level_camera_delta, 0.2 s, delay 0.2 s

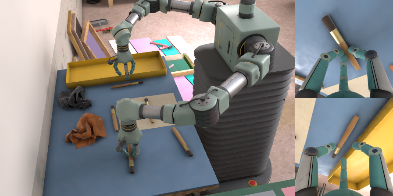R -163 888 1333, 0 100 0, -21 0 98, 50, tips 0 -33 147, 29 17 147, -29 16 147. L -112 942 824, 0 100 -1, -99 0 -11, 9, tips 0 22 147, 6 -5 147, -7 -5 147. Base. Camera 961, -3 62 78, 100 5 0

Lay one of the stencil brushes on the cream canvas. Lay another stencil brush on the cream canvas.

R498502502501497500498t500502500i498499500m502499500 L500499500500500500491t500492497i492506495m506504496 B500500500
